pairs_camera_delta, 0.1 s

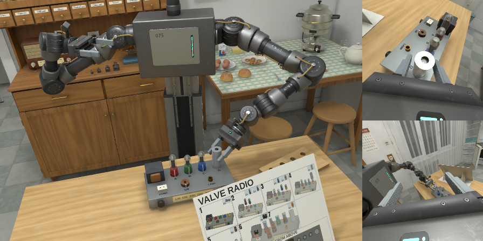R -297 -278 1223, 96 14 -23, -27 55 -79, 110. L 139 140 1280, -65 76 -4, -53 -42 74, 54. Base. Camera 912, -7 -85 -53

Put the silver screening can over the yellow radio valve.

R: position x=+0 y=+0 z=+0 | L: position x=+1 y=-1 z=+0 grip=-1 | base forward=+0 left=+0 turn_left=+0.0
